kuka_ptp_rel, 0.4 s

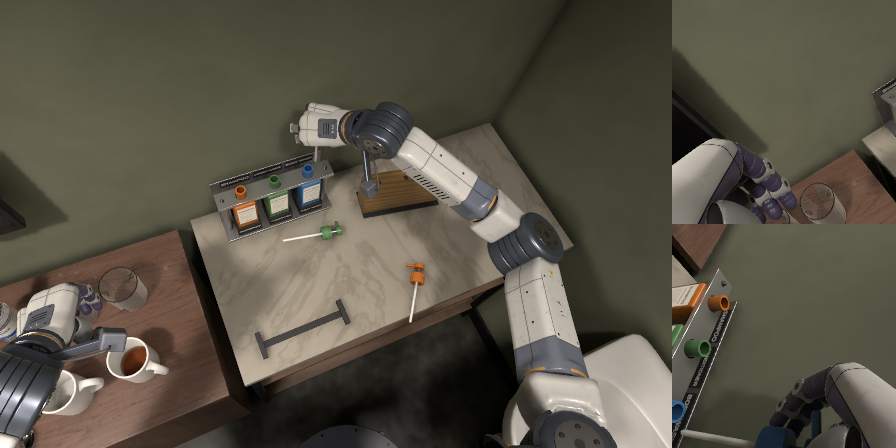R joints 71 33 -54 83 58 -62 -40, 734 -161 299, 59 -25 -77, 38 93 0, 27, tips 15 26 124, 24 68 125, 6 68 125, -10 43 56, -22 41 51. L joints 83 76 -61 124 75 -77 49, 499 301 347, 7 -11 -99, -100 0 -7, 24, tips 15 -27 124, 21 -66 126, 4 -66 125, -13 -67 121, -28 -69 110. Torso joints 724. Camera 219 86 1055, 37 -24 -90, -39 -92 8

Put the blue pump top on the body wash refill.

R: PTP_REL {A1 0.50, A2 -1.50, A3 -0.37, A4 -0.24, A5 -1.34, A6 -0.50, A7 1.55}
R: GRIP(12.5)
L: PTP_REL {A1 -0.07, A2 0.08, A3 0.00, A4 -0.08, A5 0.04, A6 0.12, A7 -0.12}
